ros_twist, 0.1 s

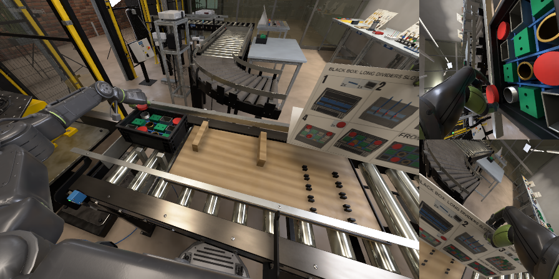R 545 -448 398, 10 -1 -99, 99 -11 10, 0, tips 14 41 123, 23 54 124, 4 52 125, -10 43 56, -22 42 51. L 668 480 130, 53 34 -77, -54 84 0, 30, tips 15 -16 124, 15 -76 125, 7 -45 63, -10 -43 56, -22 -42 51. Base. Head 10 47. Camera 103 14 555, 67 12 -73, 17 -98 0

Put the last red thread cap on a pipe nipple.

right_twist: {linear: {x: 0.000, y: 0.000, z: 0.000}, angular: {x: 0.00, y: 0.00, z: 0.00}}
right_gripper: {position: 0.000}
right_thumb: {thumb_x: 0.000, thumb_y: 0.000, thumb_z: 0.000}
right_index: {index_x: 0.000, index_y: 0.000, index_z: 0.000}
right_middle: {middle_x: 0.000, middle_y: 0.000, middle_z: 0.000}
right_ring: {ring_x: 0.000, ring_y: 0.000, ring_z: 0.000}
right_little: {little_x: 0.000, little_y: 0.000, little_z: 0.000}
left_twist: {linear: {x: 0.015, y: 0.038, z: -0.004}, angular: {x: 0.03, y: 0.01, z: -0.04}}
left_gripper: {position: 0.015}
left_thumb: {thumb_x: 0.000, thumb_y: 0.000, thumb_z: 0.000}
left_index: {index_x: 0.000, index_y: 0.000, index_z: 0.000}
left_middle: {middle_x: 0.000, middle_y: 0.000, middle_z: 0.000}
left_ring: {ring_x: 0.000, ring_y: 0.000, ring_z: 0.000}
left_little: {little_x: 0.000, little_y: 0.000, little_z: 0.000}
cmd_vel: {linear: {x: 0.000, y: 0.000}, angular: {z: 0.00}}
head: {pan: 0.00, tilt: 0.00}
